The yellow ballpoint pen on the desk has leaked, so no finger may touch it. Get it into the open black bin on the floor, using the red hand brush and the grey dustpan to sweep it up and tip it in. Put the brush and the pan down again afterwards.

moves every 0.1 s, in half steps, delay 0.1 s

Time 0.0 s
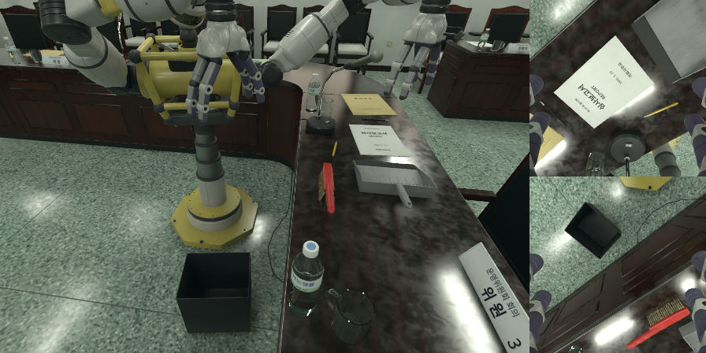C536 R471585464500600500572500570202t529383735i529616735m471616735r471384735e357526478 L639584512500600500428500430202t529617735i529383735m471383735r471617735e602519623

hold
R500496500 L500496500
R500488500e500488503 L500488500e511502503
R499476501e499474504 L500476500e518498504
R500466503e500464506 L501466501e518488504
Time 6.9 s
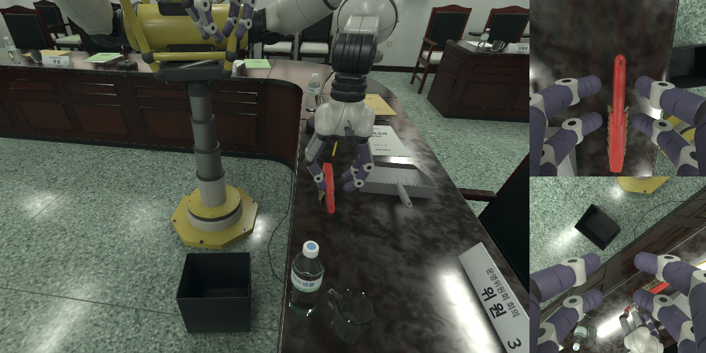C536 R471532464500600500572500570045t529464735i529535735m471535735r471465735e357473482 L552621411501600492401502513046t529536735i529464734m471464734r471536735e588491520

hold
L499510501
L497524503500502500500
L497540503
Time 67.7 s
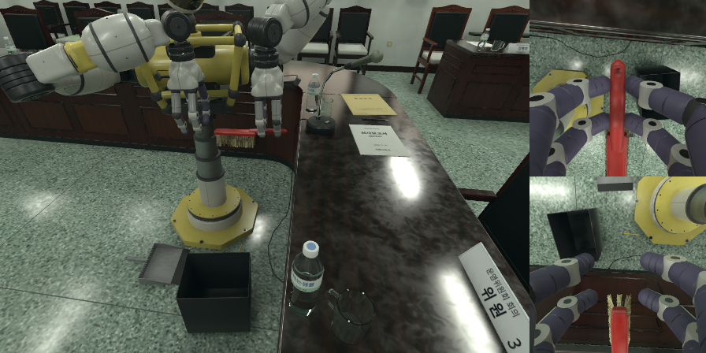C536 R434617495505600499507501600062t529456735i529544735m471544735r471457735e323563455 L506621490507600500493500400016t530520734i529479734m471479734r471520734e576486565

R521504498e511474506
R538508498t500505500i500495500m500495500r500505500e521464507
R552512498t500502499i500497499r500503499e538476504
R562516496t500506498i500492498m500492498r500509498e552494501
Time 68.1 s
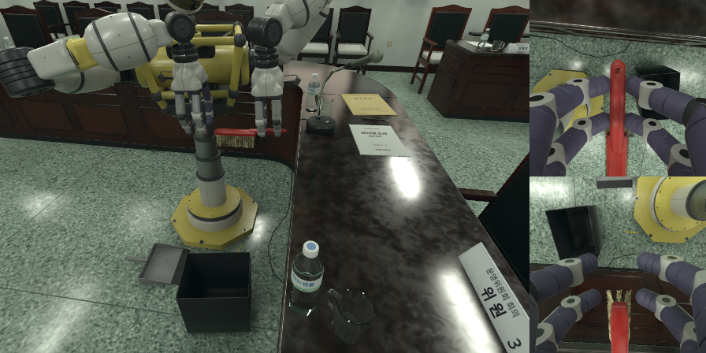C536 R439618495505600499507501600052t529461735i529539735m471539734r471462735e326558456 L506621490507600500493500400016t530520734i529479734m471479734r471520734e576486565

R571518496t500502499i500497499m500497499r500503499
R566516498t500504500i500495499m500494499r500506499
R561510498t500498501i500503501m500503501r500496501
R554506497
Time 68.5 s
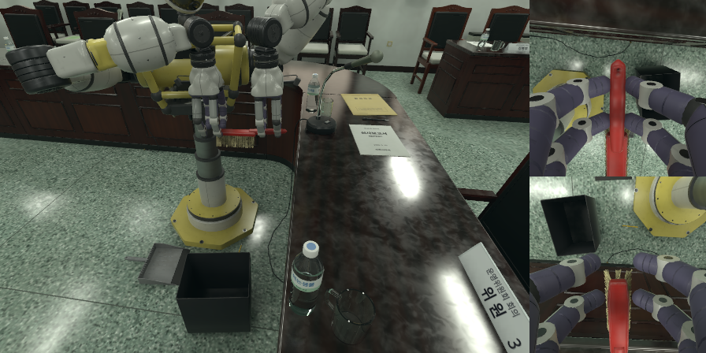C536 R451622494504600500507500600044t529465733i529534733m471534733r471467733e340557457 L506621490507600500493501400016t530520734i529479734m471479734r471520734e576486565

R551506497r500495501
R545504497
R537502497
R524500498
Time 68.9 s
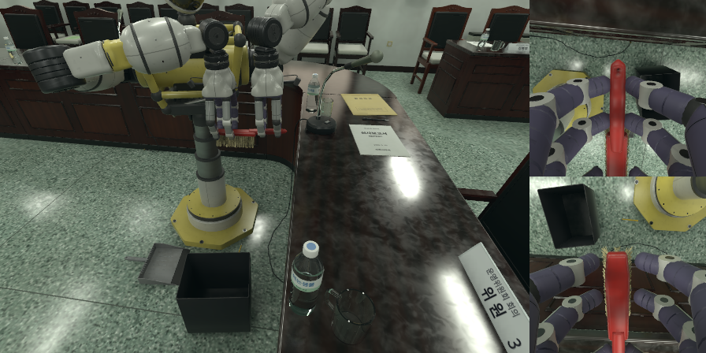C536 R464623493504600500507500600048t529463734i529536734m471537734r471464734e350557458 L506621490507600500493500400016t530520734i529479734m471479734r471520734e576486565

R516502498
Li501527488m501527488r501472487
R503500500
hold
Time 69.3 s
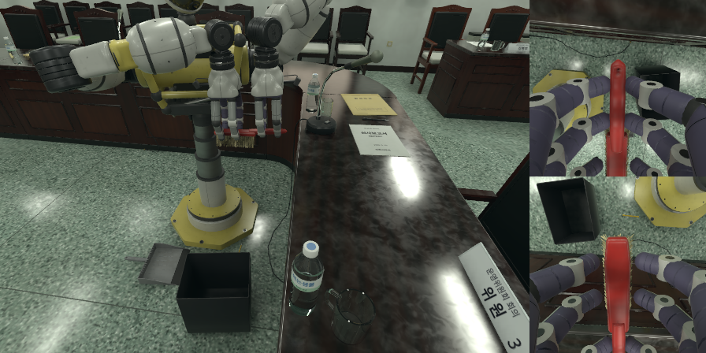C536 R468624493504600499507501600048t529463734i529537734m471537734r471464734e353557458 L506621490507600500493500400016t530520734i529479734m471479734r471520734e576486565

hold
Rt500504500i500496500m500496500r500504500
hold
Rt500504500m500496500r500505500
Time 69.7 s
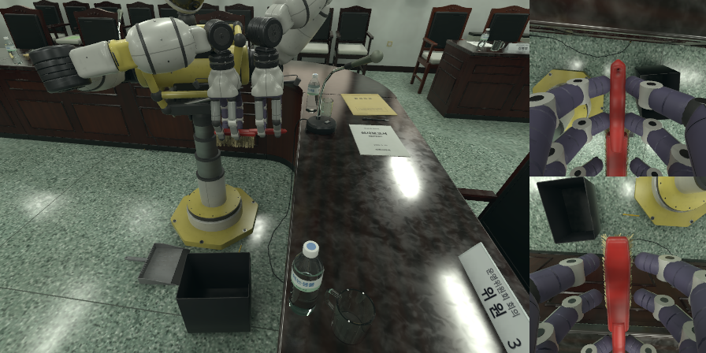C536 R468623493505600499507501600046t529464734i529536734m471536734r471464734e352557458 L506621490507600500493500400016t530520734i529479734m471479734r471520734e576486565

Rt500504500i500496500m500496500r500504500
Rt500504500m500496500r500504500
Rt500504500i500496500m500496500r500504500
Rt500504500i500496500m500496500r500504500 L500498500500500500500
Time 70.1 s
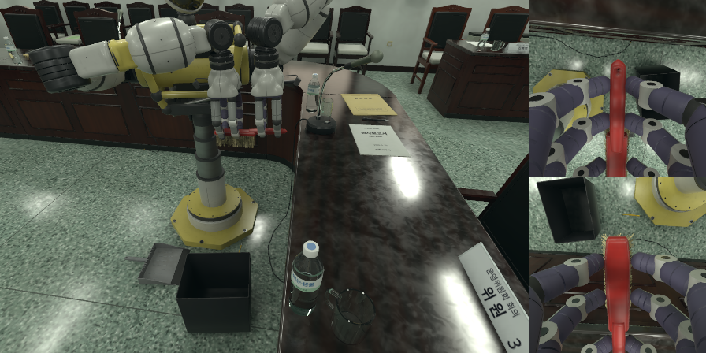C536 R468623493505600499507501600035t529470734i529531734m471531734r471470734e352557458 L506621490507600500493500400016t530520734i529479734m471479734r471520734e576486565

Rt500502499i500497499m500496499r500504499
Rt500509497i500486495m500486495r500514495
Rt500516494i500476491m500476491r500524491
Rt500518493i500473490m500473489r500527489
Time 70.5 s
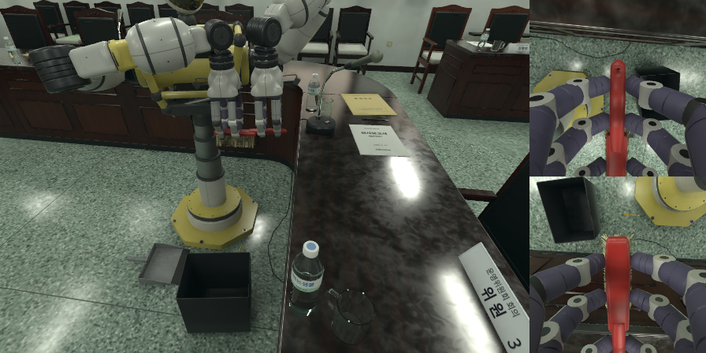C536 R468623493505600499507501600032t529472734i529529734m471529734r471472734e352557458 L506621490507600500493500400016t530520734i529479734m471479734r471520734e576485565

Ri500474490
Rm500474490
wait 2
L500500500500500500500t500491497i501514495m501514495r501486495
Lt500501500i500501500m500501500r500499500
Lt500502500i500498500m500498500r500502500
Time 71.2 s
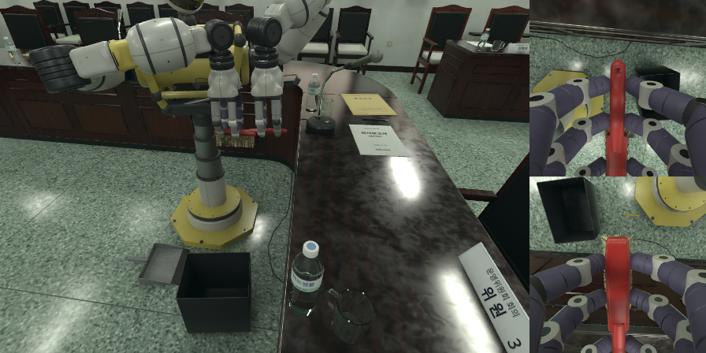C536 R468623493505600499507501600030t529473734i529528733m471528734r471473734e352557458 L506621490507600500493500400016t530521734i529479734m471479734r471520734e576485565

Lt500504500i500496500m500496500r500504500
Lt500510500i500490500m500490500r500510500
Lt500515500i500484500m500484500r500516500
Lt500511500i500488500m500488500r500512500
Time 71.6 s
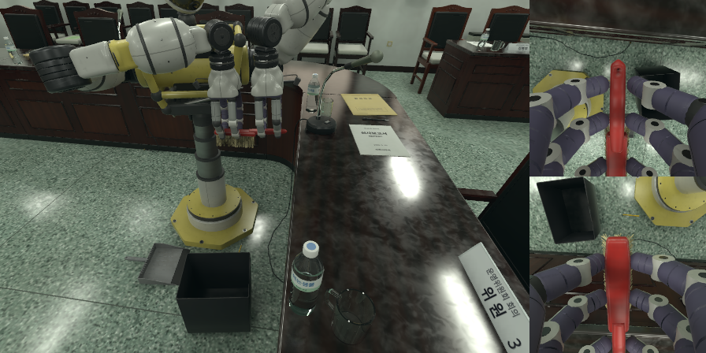C536 R468624493505600499507501600030t529473734i529528733m471528734r471473734e352557458 L506621490507600500493500400028t530527735i529474734m471474734r471526734e576486565

Li500494500m500494500
hold
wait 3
R493504501
R484510502
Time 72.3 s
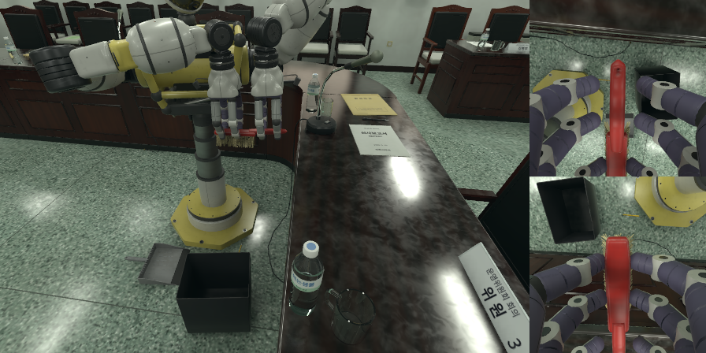C536 R468624493505600499507501600030t529473734i529528733m471528734r471473734e352557458 L506621490507600500493500400050t530538735i529462734m471462735r471538735e576486565

R475518500
R465526502
R456538499500498500500
R452550495501494501500
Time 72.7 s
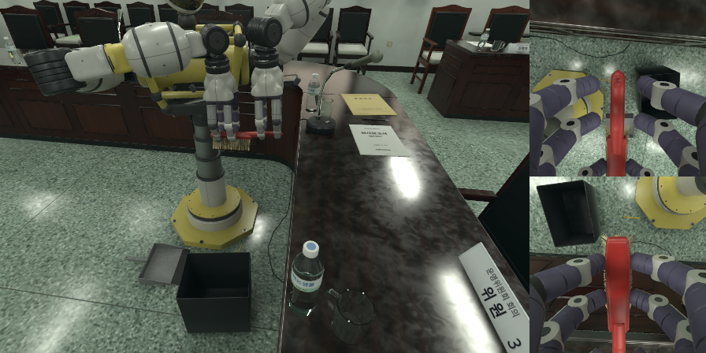C536 R463628493505600498507501600030t529473734i529528733m471528734r471473734e347559457 L506621490507600500493500400050t530538735i529462734m471462735r471538735e576486565

R455562484503486500500
R456572474503476500500
R457586464501470501500
R461590457500466500500
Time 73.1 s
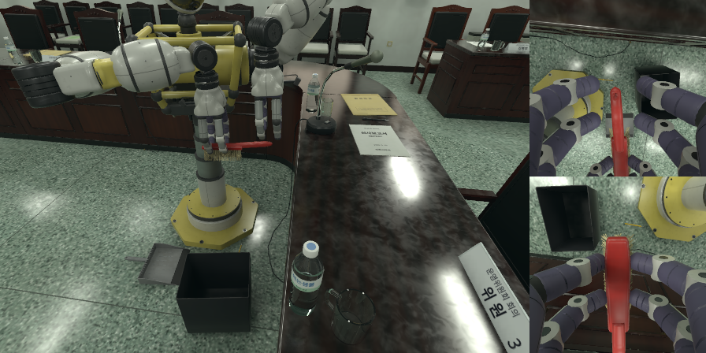C536 R453641490505600500496500600030t529473734i529528733m471528734r471473734e336569454 L506621490507600500493500400050t530538735i529462734m471462735r471538735e576486565

R463592455500464500500
R463592455500464500500
R466592458497464500500
R471590464497464500500
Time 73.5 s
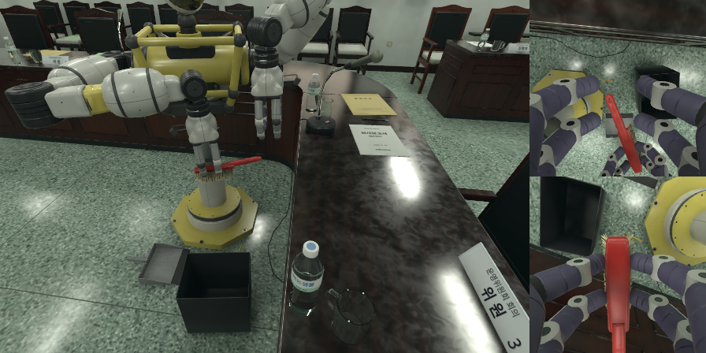C536 R444662481505600502469499595030t529473734i529528733m471528734r471473734e325584453 L506621490507600500493500400050t530538735i529462734m471462735r471538735e576486565

R483588478499464499500
R494586492499464499500
R509582511499464499500
R522582527499462499500
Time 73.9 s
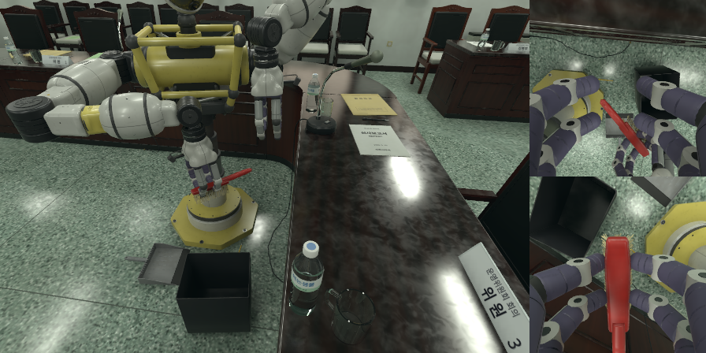C536 R440681475504600504444499583030t529473734i529528733m471528734r471473734e320595453 L506621490507600500493500400050t530538735i529462734m471462735r471538735e576486565

R529582534499462499500
R530580535497462497500
R529580536499462496500
R529578536500462497500
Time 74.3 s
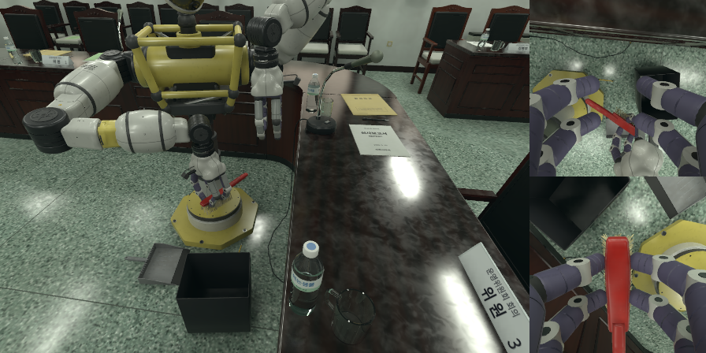C536 R445700482503600505422499563030t529473734i529528733m471528734r471473734e328606454 L506621490507600500493500400050t530538735i529462734m471462735r471538735e576485565

R532578536500462497500
R532580536500464497500e540536508
R530582535501470496500
R532588534501474496500
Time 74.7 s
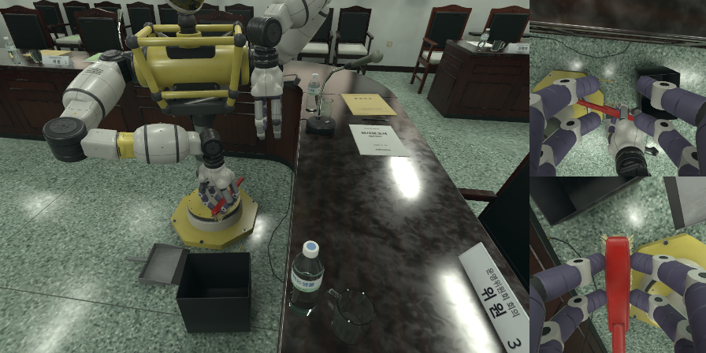C536 R450715488502600506409499541030t529473734i529528733m471528734r471473734e337614456 L506621490507600500493500400050t530538735i529462734m471462735r471538735e576486565

R532592534500480497500
R532594534499488496500
R532598534499492496500
R531602531
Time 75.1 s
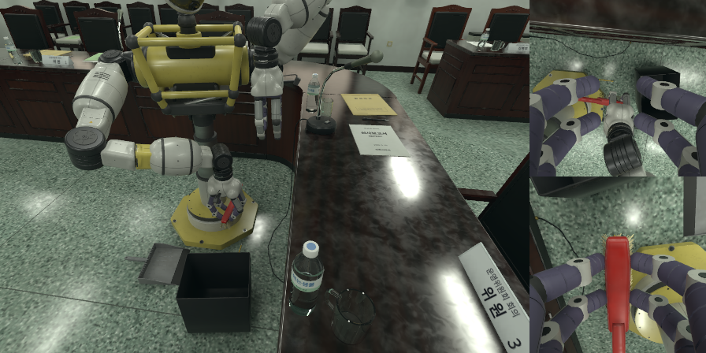C536 R457738497501600507403499523030t529473734i529528733m471528734r471473734e347626459 L506621490507600500493500400050t530538735i529462734m471462735r471538735e576486565

R533600532500496497500
R531600531499496496500
R533600529499496496500e540554533
R531600531499496496500
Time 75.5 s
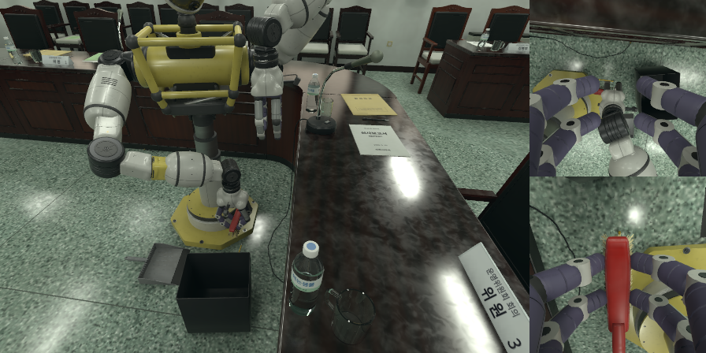C536 R464761503500600507402499518030t529473734i529528733m471528734r471473734e356640467 L506621490507600500493500400050t530538735i529462734m471462735r471538735e576486565

R531598531499496496500
R533602532499496496500
R530598527
R526588522497498497500
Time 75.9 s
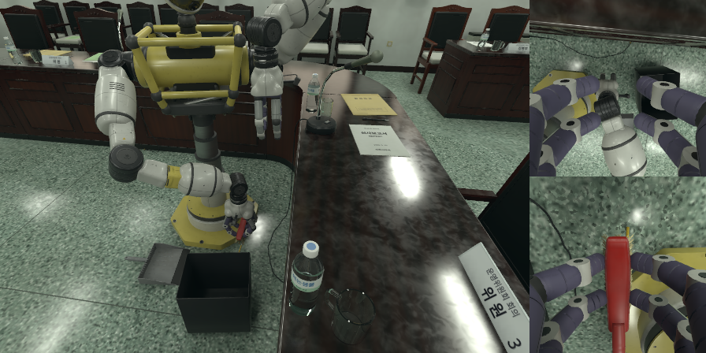C536 R470781509500600508401499514030t529473734i529528733m471528734r471473734e366652476 L506621490507600500493500400050t530538735i529462734m471462735r471538735e576486565

R516582515
R513576513497500494500
R504562504
R504550501
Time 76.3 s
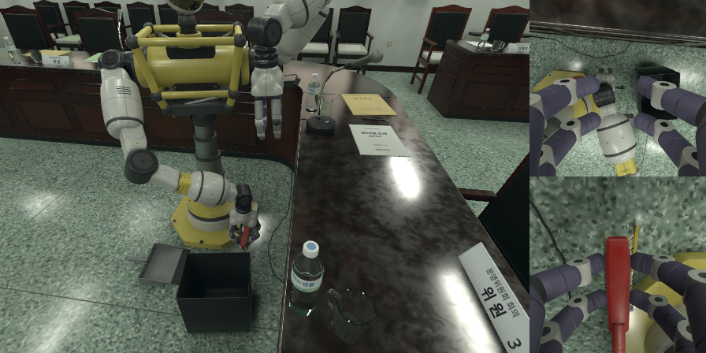C536 R474801513499600507401498512030t529473734i529528733m471528734r471473734e373663486 L506621490507600500493500400050t530538735i529462734m471462735r471538735e576486565

R503534497
R501520499
R500506500
hold
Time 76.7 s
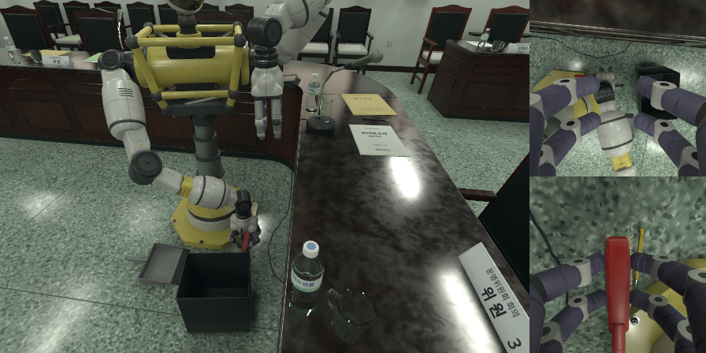C536 R475811514501600507401500513030t529473734i529528733m471528734r471473734e374667490 L506621490507600500493500400050t530538735i529462734m471462735r471538735e576486565

hold
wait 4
R501498499
hold
hold
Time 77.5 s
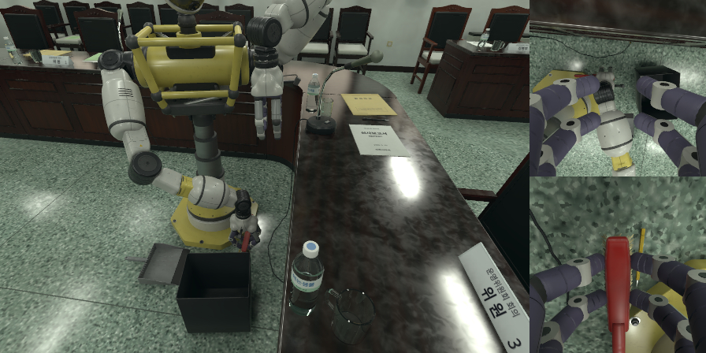C536 R475811514502600506401501513030t529473734i529528733m471528734r471473734e374667490 L506621490507600500493500400050t530538735i529462734m471462735r471538735e576486565

hold
R501506501
R501514501503500500500
R501526504
R503538503504500499500
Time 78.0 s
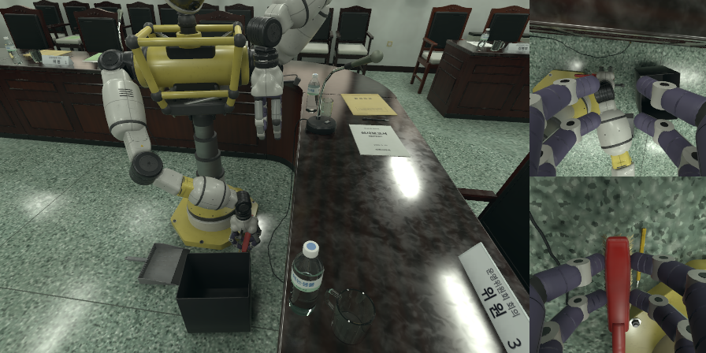C536 R475814514501600507401500513030t529473734i529528733m471528734r471473734e374668491 L506621490507600500493500400050t530538735i529462734m471462735r471538735e576486565

R503546508504500499500
R503544506504500499500
R499536504
R490524496500498497500
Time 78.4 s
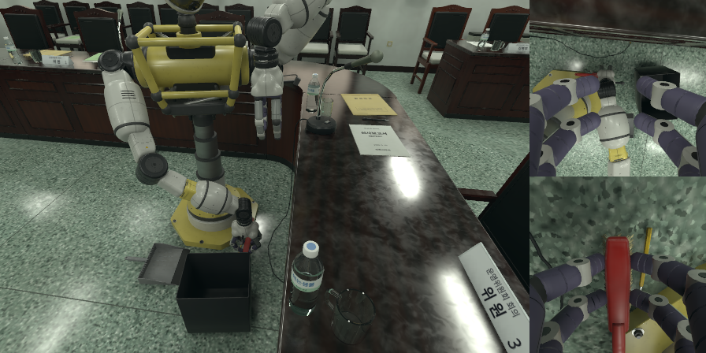C536 R476823515501599511401500513030t529473734i529528733m471528734r471473734e377673498 L506621490507600500493500400050t530538735i529462734m471462735r471538735e576486565

R480510489500496497500
R470502479500492500500
R464500471500486500500
R461500468501480499500
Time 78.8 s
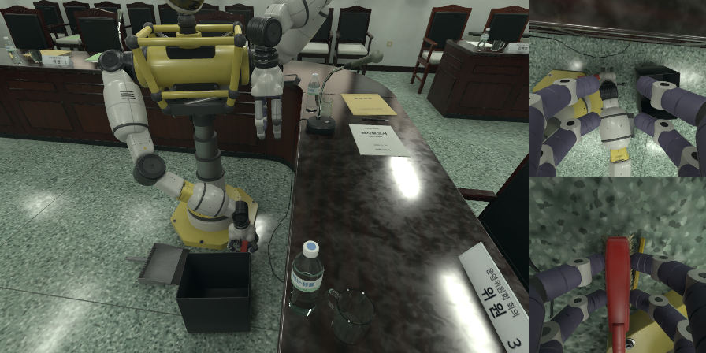C536 R471826512501599510400500508030t529473734i529528733m471528734r471473734e374674497 L506621490507600500493500400050t530538735i529462734m471462735r471538735e576486565

R461500465501476499500
R464500462501474501500
R468500466501470501500
R470500471500468500500
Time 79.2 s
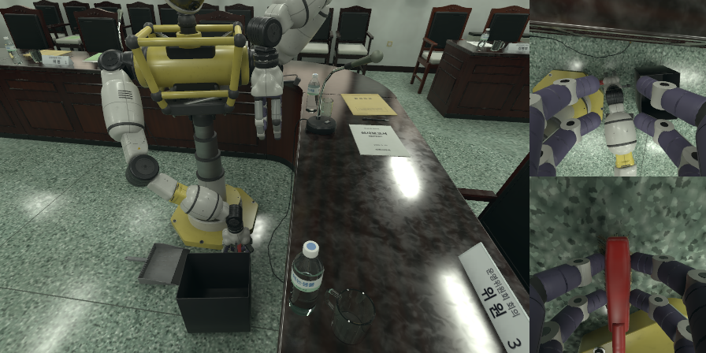C536 R464826506500599510400501491030t529473734i529528733m471528734r471473734e369672492 L506621490507600500493500400050t530538735i529462734m471462735r471538735e576486565

R469502469499468501500
R470500473500470500500
R466500478501474501500
R457500481501480501500
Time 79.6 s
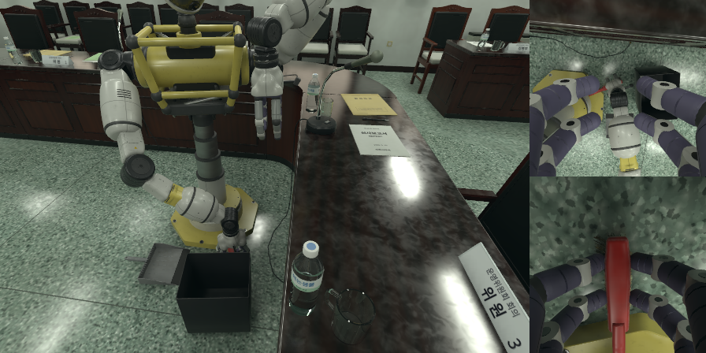C536 R457826499498600509405501468030t529473734i529528733m471528734r471473734e366669489 L506621490507600500493500400050t530538735i529462734m471462735r471538735e576486565

R452500486501486501500e473484479
R448498488501490501500
R446498489501494501500
R445500491501496501500
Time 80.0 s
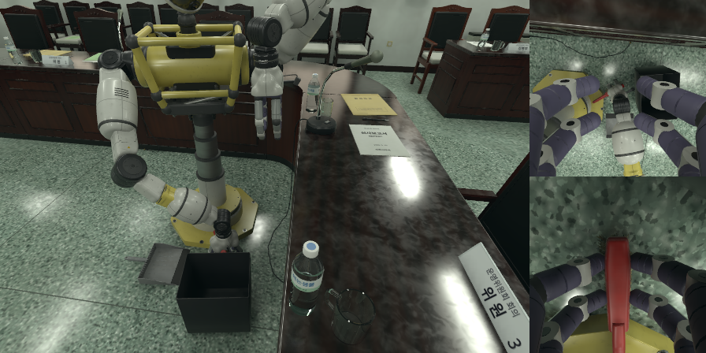C536 R447826496497600508410501456030t529473734i529528733m471528734r471473734e360666484 L506621490507600500493500400050t530538735i529462734m471462735r471538735e576485565

R446500498503498503500
R446498501
R445498502
R445498505506502503500
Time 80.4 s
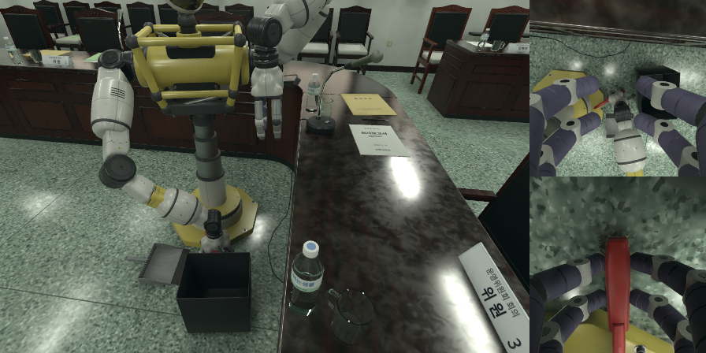C536 R435826495497600508411501454030t529473734i529528733m471528734r471473734e350664480 L506621490507600500493500400050t530538735i529462734m471462735r471538735e576486565

R446500506506504503500
R443500503503506503500
R445498505501508501500
R442500502501512501500
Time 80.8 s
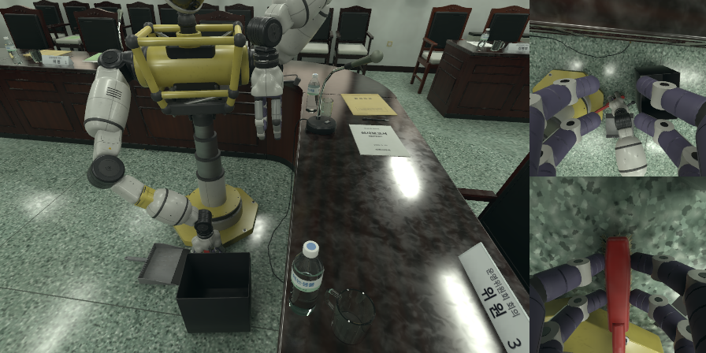C536 R422826496496599510410501457030t529473734i529528733m471528734r471473734e340663478 L506621490507600500493500400050t530538735i529462734m471462735r471538735e576486565

R446500501500518500500
R446502498499524501500
R448502496497528500500e445496499
R450502494497530500500
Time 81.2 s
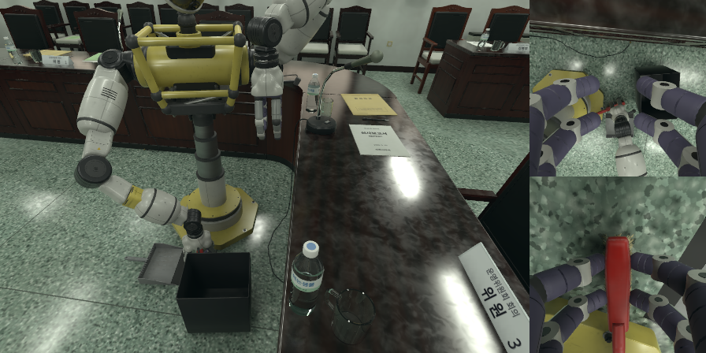C536 R410826496498600508404500471030t529473734i529528733m471528734r471473734e327662477 L506621490507600500493500400050t530538735i529462734m471462735r471538735e576486565

R456500491500530500500
R463500492500528500500
R474500492500522500500
R484498496500514500500
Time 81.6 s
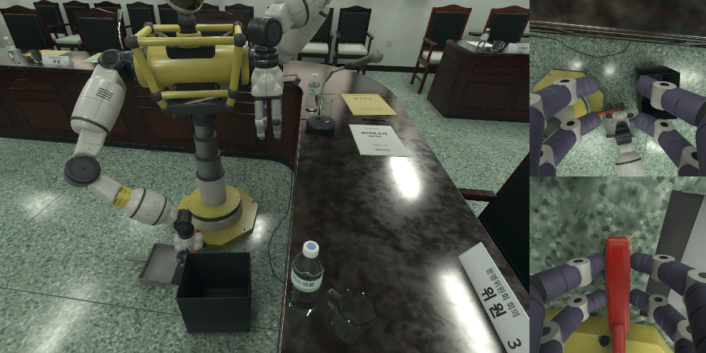C536 R401826494500600507400501493030t529473734i529528733m471528734r471473734e316662478 L506621490507600500493500400050t530538735i529462734m471462735r471538735e576486565

hold
hold
hold
hold
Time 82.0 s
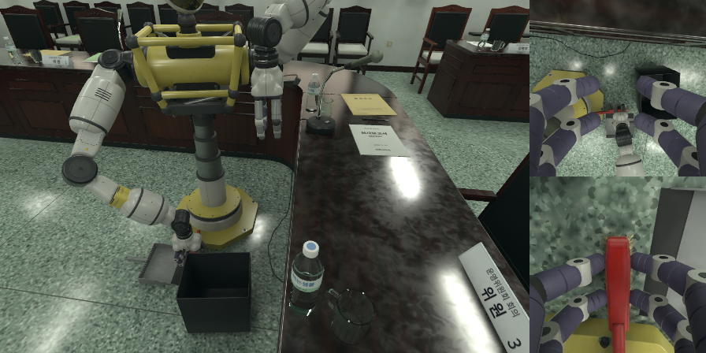C536 R400826494501600507400501497030t529473734i529528733m471528734r471473734e313663478 L506621490507600500493500400050t530538735i529462734m471462735r471538735e576485565

R494500497501502501500
R487500496
R474500495500506500500
R466500492500508500500
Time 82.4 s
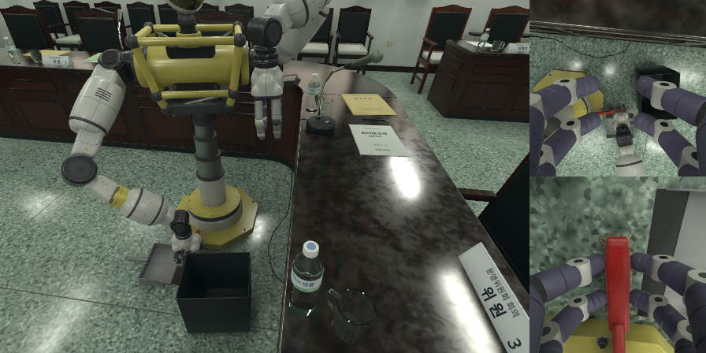C536 R398826493500600507400500498030t529473734i529528733m471528734r471473734e312662478 L506621490507600500493500400050t530538735i529462734m471462735r471538735e576485565

R460500489501508499500
R460500489501506499500
R460498492e470486496
R463496495501502501500
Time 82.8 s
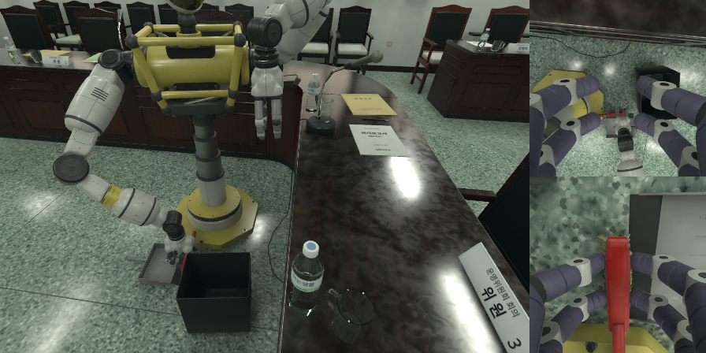C536 R390826491501600507400501504030t529473734i529528733m471528734r471473734e304661479 L506621490507600500493500400050t530538735i529462734m471462735r471538735e576485565

R463494495501502501500
R463494498
R466494498
R462496499
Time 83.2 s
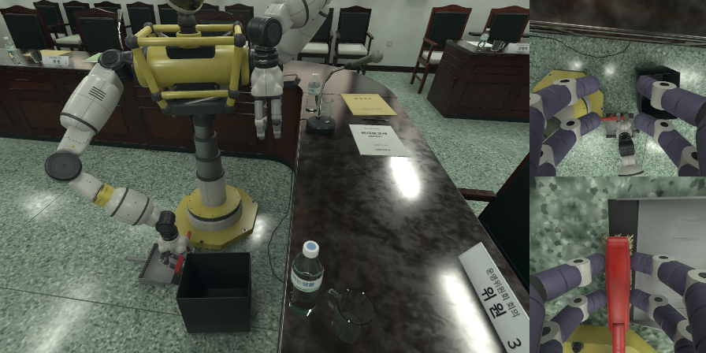C536 R382825490501600507400501505030t529473734i529528733m471528734r471473734e298659479 L506621490507600500493500400050t530538735i529462734m471462735r471538735e576486565

R460498500
R455500501
R455500501e472486500
R456502499e472488503
